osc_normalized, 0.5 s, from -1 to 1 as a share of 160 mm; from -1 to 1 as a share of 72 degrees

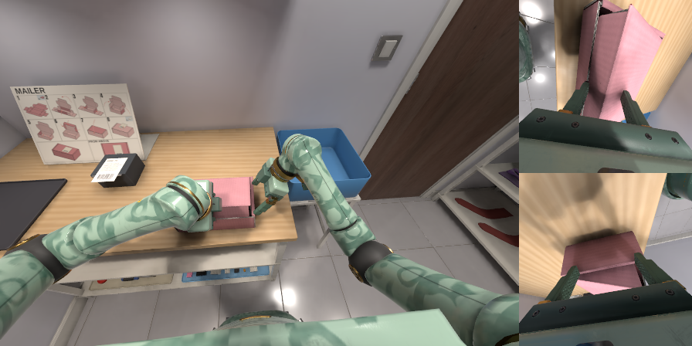R 445 -24 82, 1 52 -85, -100 1 0, 100. L 402 109 106, 48 -1 -88, 88 -1 48, 58. Base. Head -5 49. Camera 134 -7 544, 66 -5 -75, -8 -100 0

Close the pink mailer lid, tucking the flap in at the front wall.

[0.000, 0.000, 0.000, 0.000, 0.000, 0.000, -0.81, -0.098, -0.002, -0.223, 0.003, 0.033, 0.000, -0.20, 0.000, 0.000, 0.000, 0.000, 0.000]
